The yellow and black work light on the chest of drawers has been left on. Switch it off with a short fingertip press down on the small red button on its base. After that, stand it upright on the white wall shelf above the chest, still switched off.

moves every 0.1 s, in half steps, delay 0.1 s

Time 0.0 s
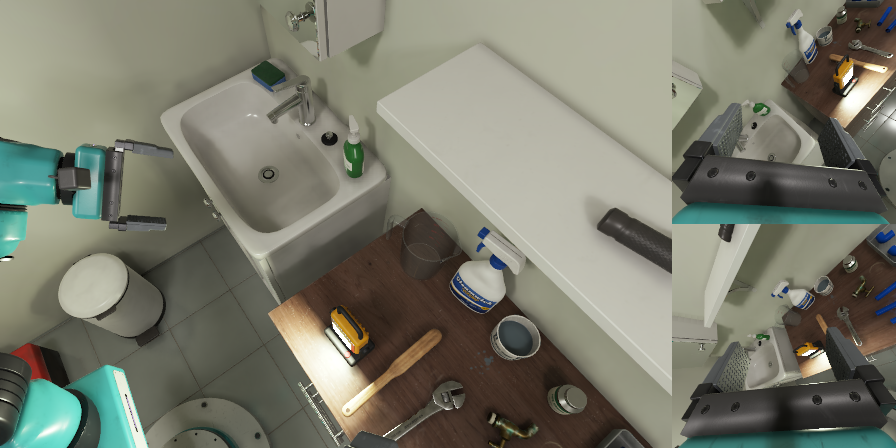C562 R510606239559550564529561426094 L434623330588546515480562424094

hold
L508512492500502504500
L519532477498508508500
L532552462497512512500
L539568452497516518500
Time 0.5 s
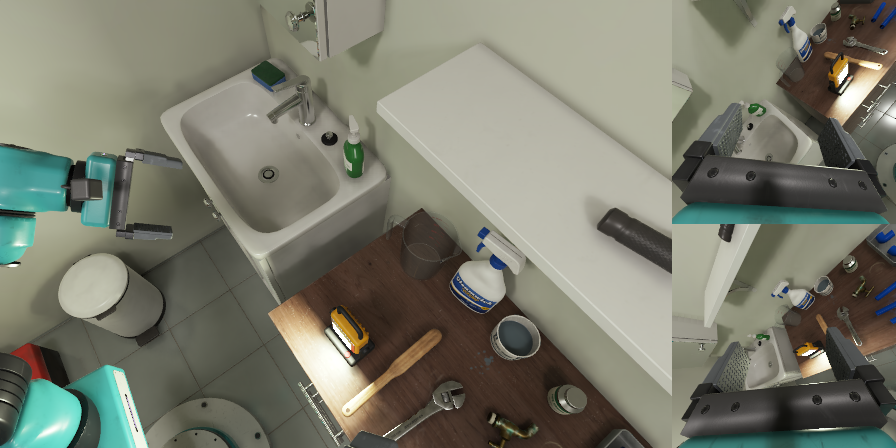C562 R510606239559550564529561426094 L437628327586549511475561424094

L545578446495520520500
L545580444493520522500
L545580442493520522500
L545578442493518522500
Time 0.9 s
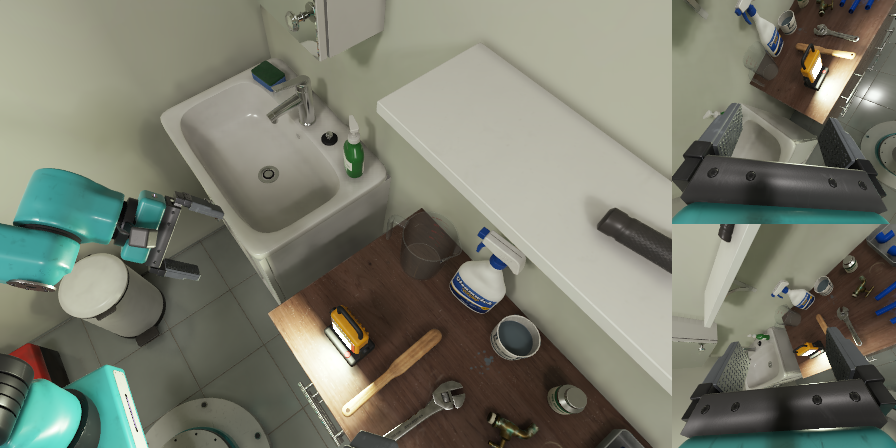C562 R510606239559550564529561426094 L447644315578562498456553427094

L545580444493518520500
L545578444491518519500
L545578442489516519500
L545578442489516519500
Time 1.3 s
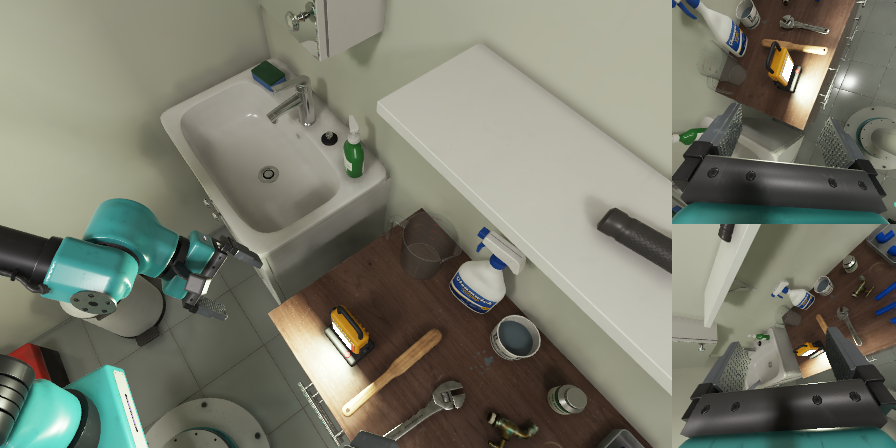C562 R510606239559550564529560426094 L457662303567572484440541431094

L545578444489516517500
L545576446487514513500
L545576444485512511500
L545574446483512511500
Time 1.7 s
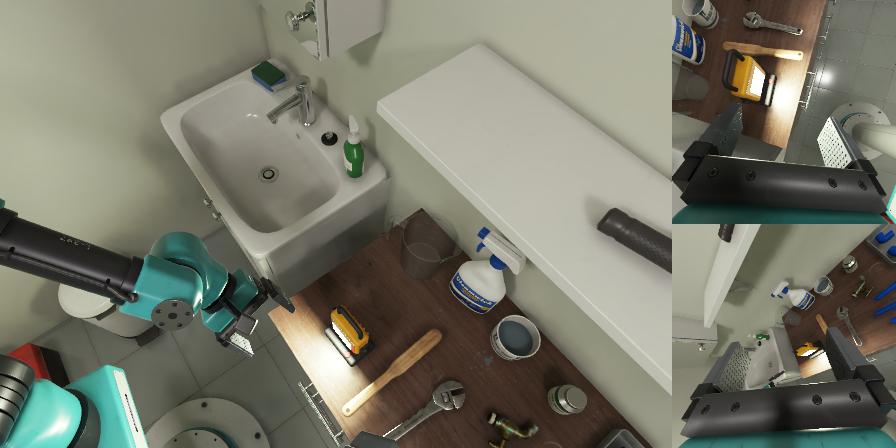C562 R510606239559550564529560426094 L467678290556577470429527435094

L541566450484510509500
L530550462486506505500
L519530477
L509514489496502500500
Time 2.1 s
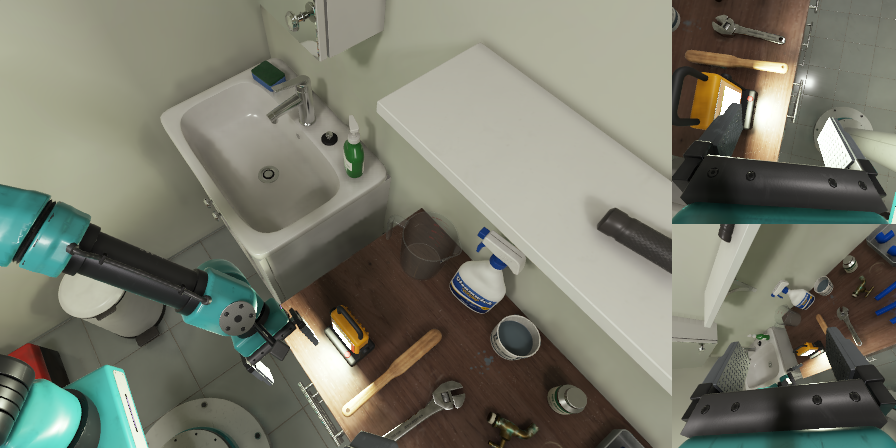C562 R510606239559550564529560426094 L474691281550576459424516438094

hold
hold
L502504500
L514524497502500502500
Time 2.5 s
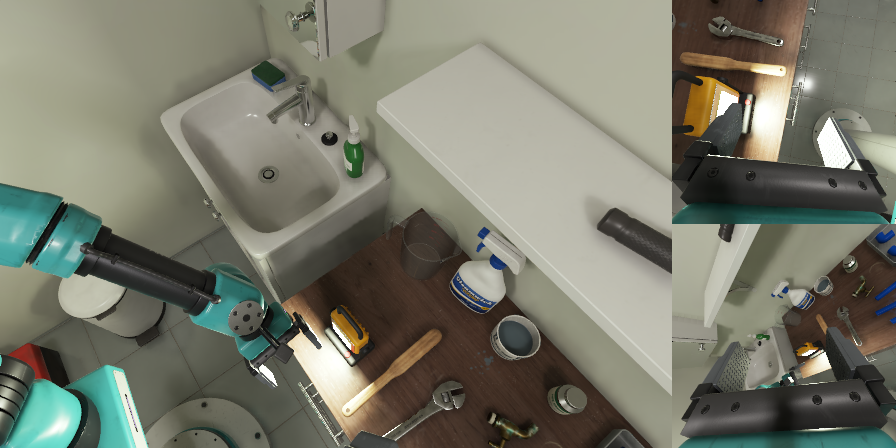C562 R510606239559550564529561426094 L475692280550576458423516438094

L528548493504498504500
L541568488504498504500
L549578485504498504500
L549582485506498506500
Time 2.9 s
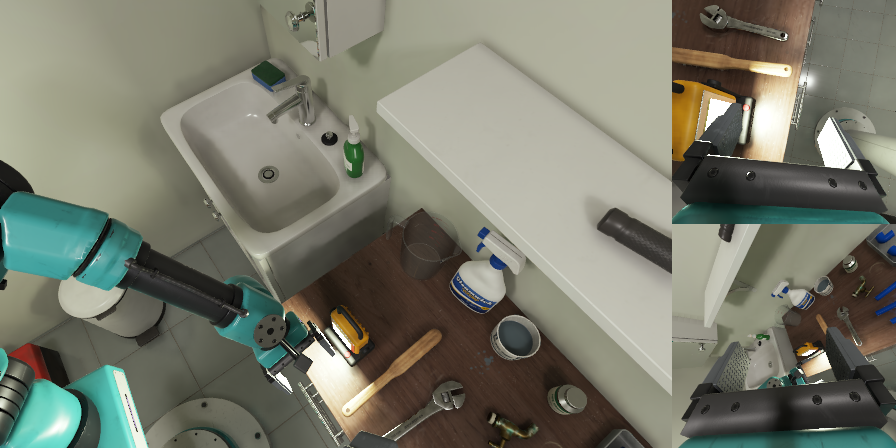C562 R510606239559550564529561426094 L482704278548578460423516438094

L545578488506496504500
L534564492504498502500
L518550497502498502500
L506536500
